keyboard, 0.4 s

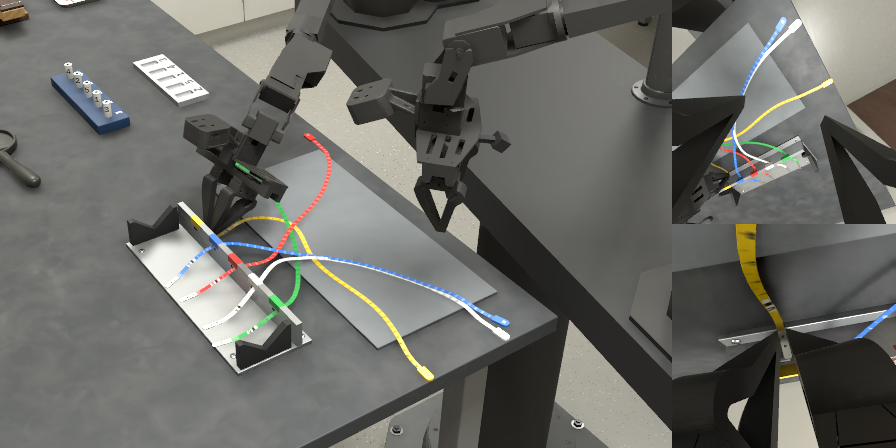R -162 838 1141, -46 79 -41, 67 0 -74, 7. L 127 680 971, -1 100 0, -26 0 -97, 65. Camera 859, 0 59 81, 100 -1 0

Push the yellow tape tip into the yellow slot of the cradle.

R> x1
